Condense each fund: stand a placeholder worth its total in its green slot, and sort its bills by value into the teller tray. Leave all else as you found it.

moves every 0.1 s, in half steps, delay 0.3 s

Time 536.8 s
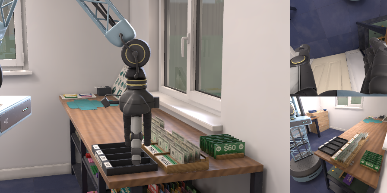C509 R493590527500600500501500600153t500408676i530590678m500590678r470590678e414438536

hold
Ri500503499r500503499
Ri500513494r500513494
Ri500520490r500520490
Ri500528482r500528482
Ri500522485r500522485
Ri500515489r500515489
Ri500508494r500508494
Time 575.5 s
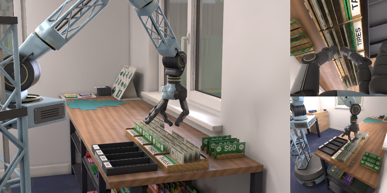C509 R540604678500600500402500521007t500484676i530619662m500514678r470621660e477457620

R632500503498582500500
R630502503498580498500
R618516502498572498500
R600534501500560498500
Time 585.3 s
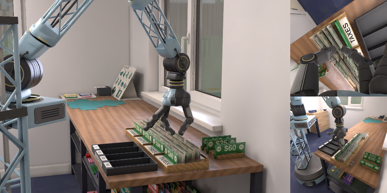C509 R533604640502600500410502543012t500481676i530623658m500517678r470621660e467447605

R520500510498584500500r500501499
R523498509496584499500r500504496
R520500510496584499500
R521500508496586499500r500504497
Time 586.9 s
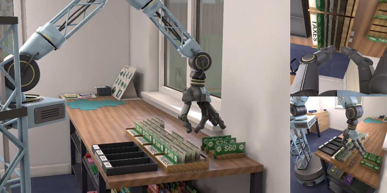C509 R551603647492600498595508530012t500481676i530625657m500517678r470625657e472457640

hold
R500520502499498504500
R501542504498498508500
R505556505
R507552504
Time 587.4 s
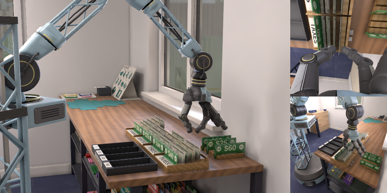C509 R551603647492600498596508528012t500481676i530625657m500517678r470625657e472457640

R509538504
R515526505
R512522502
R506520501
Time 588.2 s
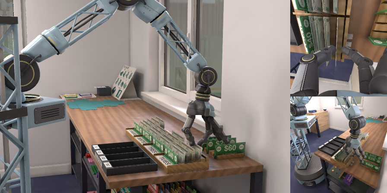C509 R554618649488599497595512528012t500481676i530625657m500517678r470625657e481469643

Rt500506500m500496500
R500500500
hold
Rt500505499m500496499
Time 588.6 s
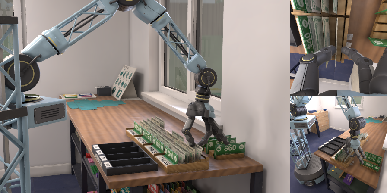C509 R554619649489599497595512528012t500481676i530625657m500517678r470625657e481469643

Rm500495499
hold
hold
hold
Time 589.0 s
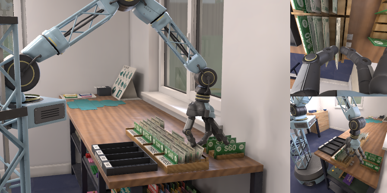C509 R554619649489599497595512528002t500488676i530625657m500512678r470625657e481469643

hold
R500478500
R500452500500502498500
R502426500502502490500
R503418503503500484500
R501426504503498484500
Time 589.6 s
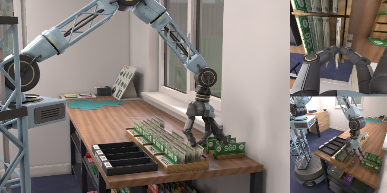C509 R554616649489599497595512528000t500488675i530625657m500510677r470625657e479466643

R501446504504500489500
R502472502
R502490500
hold
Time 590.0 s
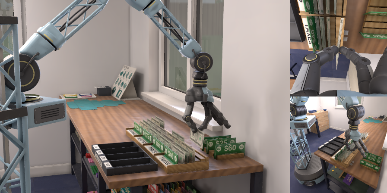C509 R555601649499600499596501528000t500488675i530625657m500510677r470625657e470454640

hold
hold
hold
hold
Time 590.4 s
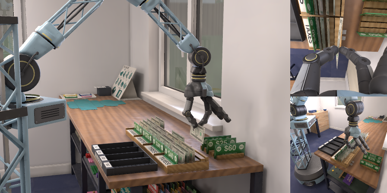C509 R555598650500600500596500528000t500488675i530625657m500510677r470625657e469454639

R473500513500486498500
R443500527503470497500
R413498543505456495500
R397498552509446494500
R386500556509440496500
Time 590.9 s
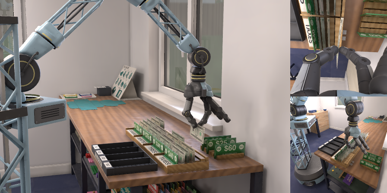C509 R551599651500600501594499534000t500488675i530625657m500510677r470625657e466451639

R382500557511440496500
R383500559511440498500
R384500557510440500500
R386500558512440502500
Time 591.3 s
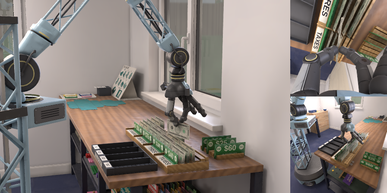C509 R533599661503600506576493564000t500488675i530625657m500510678r470625657e458443635

R386500558512438502500
R386500558511438504500
R385502560511440506500
R388506558511440506500
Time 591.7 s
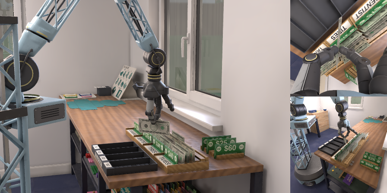C509 R508599674500599514541487590000t500488675i530625657m500510678r470625657e451437630

R394512557511442506500
R411534553509454508500
R433558545507466508500
R462576533507482506500
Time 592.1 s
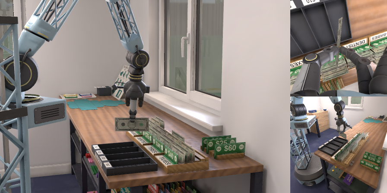C509 R483600687491598519497481598000t500488675i530625657m500510678r470625657e449435627

R483580523
R492572519507500504500
R494560517511500504500
R501544504514502503500
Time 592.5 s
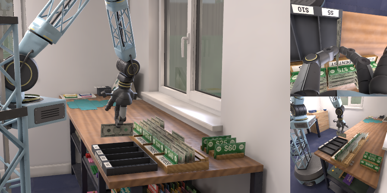C509 R469611697482596520472476593000t500488675i530625657m500510678r470625657e459443632

R506534491516502503500
R509524477516500503500
R512516470515500505500
R507506479
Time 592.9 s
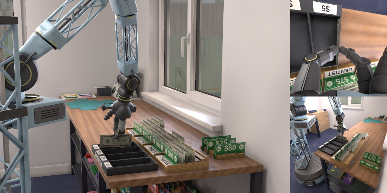C509 R468625700479594527473468591000t500488675i530625657m500510678r470625657e476458629

R502502490
hold
R500500500
hold
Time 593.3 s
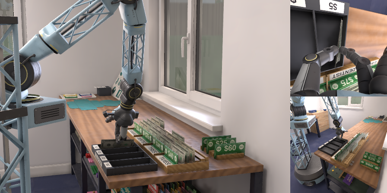C509 R469628695477591535474460588000t500488675i530625657m500510678r470625657e483463617

hold
Rt500497501m500503501
R500496498t500492501m500507501
R502472488500502498500t500491501m500509501
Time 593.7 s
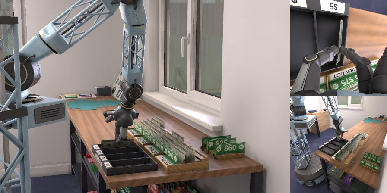C509 R469628695477591535474460588000t500488675i530625657m500510678r470625657e483463617

R507446479499502496500t500494500m500505500
R514428470494506489500t500498500
R519426469489512485500m500499500e408410499
R528428465485520485500m500499500e401414506
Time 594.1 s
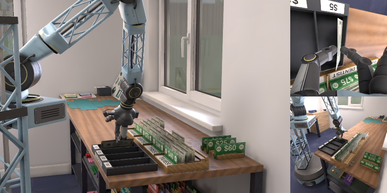C509 R469626694477591535474460588010t500483676i530625657m500516678r470625657e481461616

R557440451481536486500e401424522
R588456441478554489500e411440543
R607478439478566495500e442468553
R617492439480570500500e473492560
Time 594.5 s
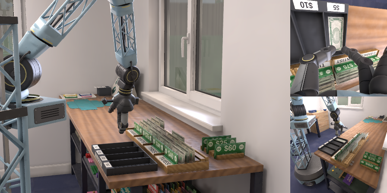C509 R474610687489595530479468592014t500481676i530625657m500517678r470625657e463444614

R621500438481572504500e495508560
R621502438480572506500
R621502438482572508500
R623500438484572509500
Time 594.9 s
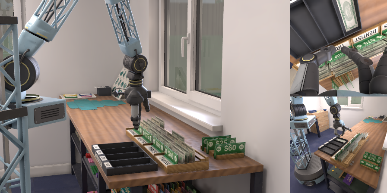C509 R495604674503598517521482596013t500481676i530625657m500517678r470625657e451436623

R621502438485572511500
R619506439485570511500
R612516442489566512500
R594530452492554510500
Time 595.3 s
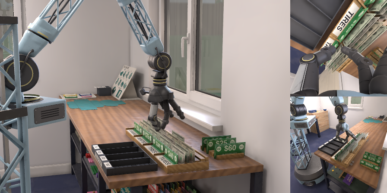C509 R523603658501600503573497568013t500481676i530625657m500517678r470625657e459444633

R557550471494532507500
R526560491498512502500
R514552501
R514538503
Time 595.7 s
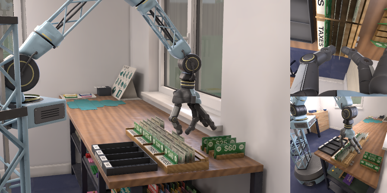C509 R543606648492600498594508533013t500481676i530625657m500517678r470625657e470454637

R511530504
R505524503
R502514500
R500504500
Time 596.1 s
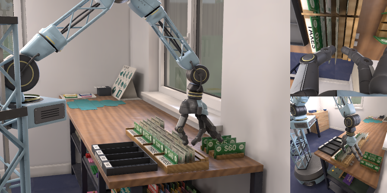C509 R548617647491600497596509528013t500481676i530625657m500517678r470625657e478463638

hold
hold
Rt500506499m500496499
hold
Rt500506499m500496499
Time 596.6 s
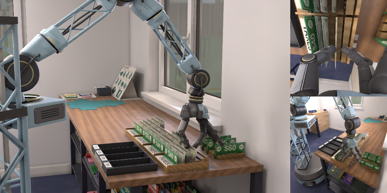C509 R549620647492600497596509528013t500481676i530625657m500517678r470625657e479465639

Rt500505499m500496499
Rm500496500
Rm500496500
hold
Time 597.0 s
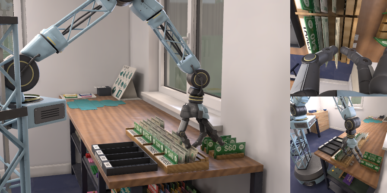C509 R549620647492600497596509528003t500487675i530625657m500513677r470625657e479465639

Rm500498499
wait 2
R500476500
R500448502500500498500
R501420504504500493500
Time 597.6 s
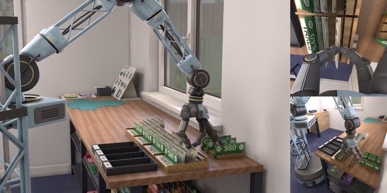C509 R549620647492600497596509528000t500488675i530625657m500510677r470625657e479465639

R501410504504500489500
R503420503502500488500
R502442502502500492500
R502470502
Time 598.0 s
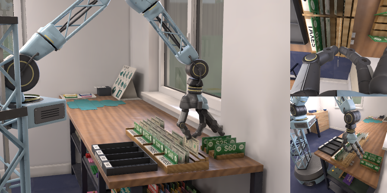C509 R549608648495600499596505528000t500488675i530625657m500510677r470625657e474458638

R500490500
hold
hold
hold
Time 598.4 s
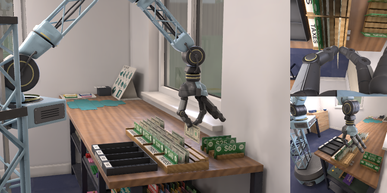C509 R549597648500600500596500528000t500488675i530625657m500510677r470625657e466450635

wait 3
R478500508502488498500
R452502514505472497500
R428500522505456495500
R413500527508446493500
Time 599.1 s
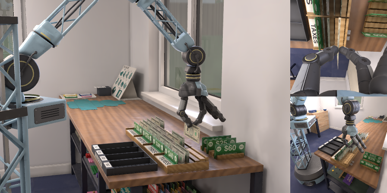C509 R549598648500600500596500528000t500488675i530625657m500510677r470625657e466450635

R404500531509442496500
R400500530511440496500
R402502530511440498500
R402502528510440500500
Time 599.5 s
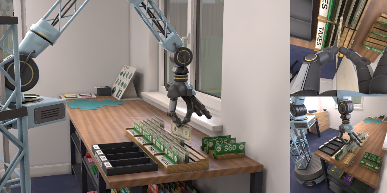C509 R535598653503600504583495555000t500488675i530625657m500510677r470625657e459443631

R402500530512440502500
R402500530512440502500
R402502528511438504500
R404502531511438504500
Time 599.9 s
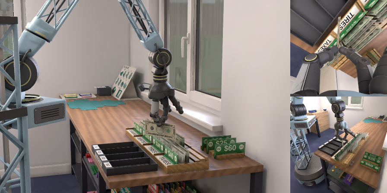C509 R514599660502599512551489585000t500488675i530625657m500510677r470625657e452437622

R406506531511440506500
R409514532511444506500
R422536532509452508500
R438560530507464508500
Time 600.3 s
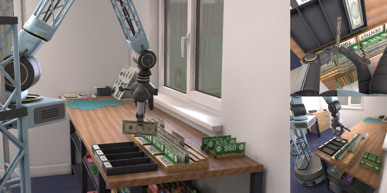C509 R493599666494598518508482598000t500488675i530625657m500510677r470625657e450434614

R464578527505480505500
R483582521505494503500
R492572519508500502500
R497558516512502502500
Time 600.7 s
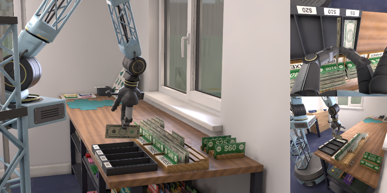C509 R475609674482596520473476593000t500488675i530625657m500510677r470625657e461442615

R501542506514500503500
R504532491516500503500
R509522477515502505500
R511516470513502505500
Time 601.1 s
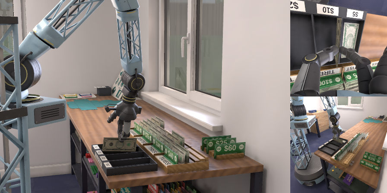C509 R473623678480595525472470591000t500488675i530625657m500510677r470625657e475454613

R508508479510500502500
hold
R500500500
hold
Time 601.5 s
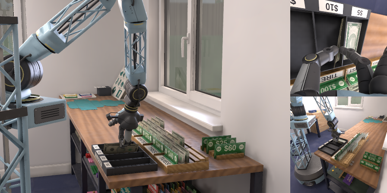C509 R475628674477591534474461588000t500488675i530625657m500510677r470625657e482461600

Rt500496501m500504501
Rt500492501m500508501
R500496498t500491501m500508501
R503472486498500498500t500495500m500504500
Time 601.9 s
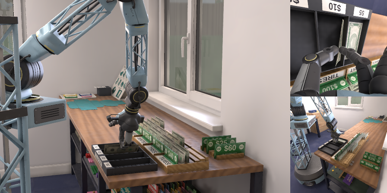C509 R475628673477591535473459587000t500488675i530625657m500510677r470625657e482463596

R507446477497502495500
R512428470492508490500e426422494
R518424471487516485500e409412507
R527428471485522485500e402414518
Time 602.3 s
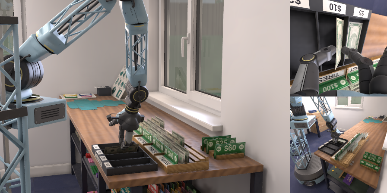C509 R476624671478591535473460588014t500480676i530625657m500517678r470625657e477457594

R545446469482534488500e418432538
R568466469479550492500e440454553
R581478472478558495500e463472558
R583488473480560500500e487490552
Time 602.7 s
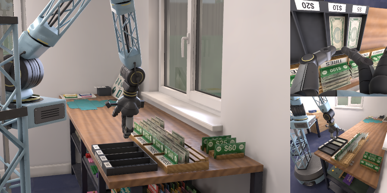C509 R480610666490595529479469593013t500481676i530625657m500517678r470625657e462443596

R585498475481562502500e503502556
R596504473480568506500e515514564
R606504471478576508500e528524569
R615504467479582512500e542536564
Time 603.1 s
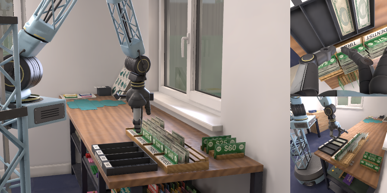C509 R498604658503599515523485596013t500481676i530625657m500517678r470625657e455437609

R620506464480584516500e554548552
R615512467484580517500e567560539
R607524469486574517500e576570528
R578542478491554512500
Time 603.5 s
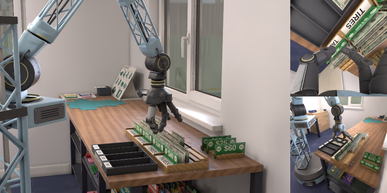C509 R520605651499600501572500569013t500481676i530625657m500517678r470625657e463444620

R541560488495526505500
R517558497498508500500
R513544505
R513534505
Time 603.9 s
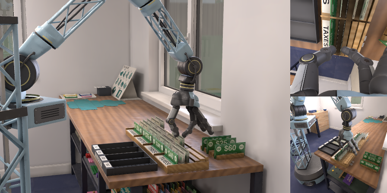C509 R539609645487599496594514531013t500481676i530625657m500517678r470625657e475455623

R509528504
R503520503
R500510500
hold
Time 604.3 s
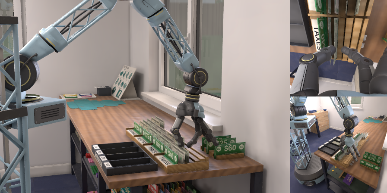C509 R542619645486599496595514527013t500481676i530625657m500517678r470625657e481463626

hold
Rt500501500m500497500
Rt500505500
Rm500496500
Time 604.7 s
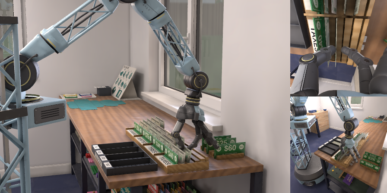C509 R543622646487599496595514528013t500481676i530625657m500517678r470625657e483465626

Rt500505500m500496500
Rt500506499m500496499
Rm500495499
hold
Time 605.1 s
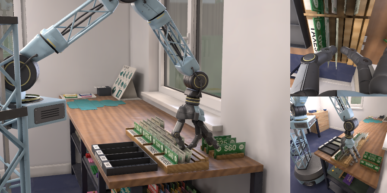C509 R543622646487599496595514528007t500484676i530625657m500514678r470625657e483464626

hold
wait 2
R502474500
R502446502501500496500
R500418502504500489500
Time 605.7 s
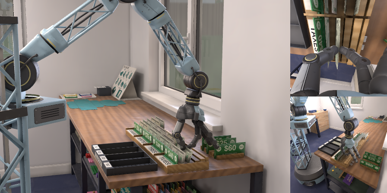C509 R543622646487599496595514528000t500488675i530625657m500510677r470625657e483464626

R498406502506500483500
R502416500506500483500
R500438502504500489500
R502470502501500494500
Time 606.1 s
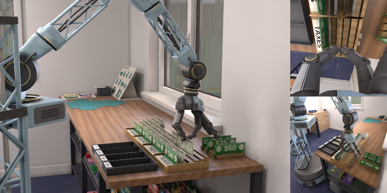C509 R543607646494600498596506528000t500488675i530625657m500510677r470625657e473453624

R500490500
hold
hold
hold
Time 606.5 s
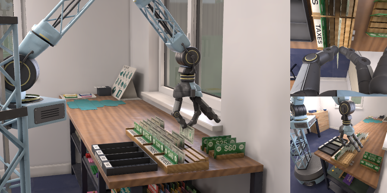C509 R543598646501600500596499528000t500488675i530625657m500510677r470625657e466447623

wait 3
R481500502502486498500
R461500502505472497500
R440498504507458495500
R428500503507446495500
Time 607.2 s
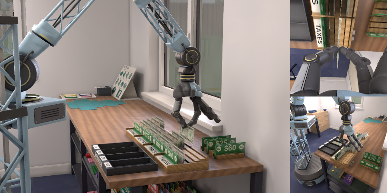C509 R542599646501600500595499531000t500488675i530625657m500510677r470625657e466446622

R420500503509440496500
R417500505511440496500
R417500505511440498500
R420502503511440498500e483488435
